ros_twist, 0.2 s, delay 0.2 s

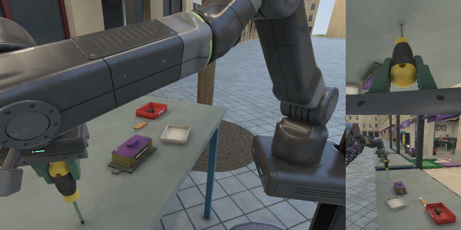R 607 388 170, 17 -37 -91, 91 41 1, 32. Base. Camera 365 643 404, 16 -91 -38, -99 -17 0

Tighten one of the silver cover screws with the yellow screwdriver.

twist: {linear: {x: 0.003, y: 0.002, z: -0.004}, angular: {x: 0.06, y: 0.03, z: -0.01}}
gripper: {position: 0.000}
cmd_vel: {linear: {x: 0.000, y: 0.000}, angular: {z: 0.00}}
